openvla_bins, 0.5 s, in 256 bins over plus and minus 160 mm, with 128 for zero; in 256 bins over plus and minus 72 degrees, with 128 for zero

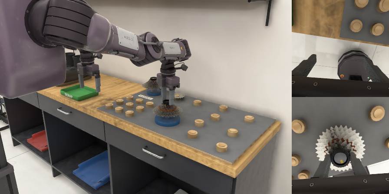R 100 17 1243, 2 93 36, 55 29 -78, 44. L -279 -48 1362, 2 94 35, 79 21 -58, 110. Base. Camera 1355, -2 -93 -36

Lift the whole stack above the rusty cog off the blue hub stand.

128 128 129 128 127 127 137 128 128 128 128 128 128 255 128 128 128
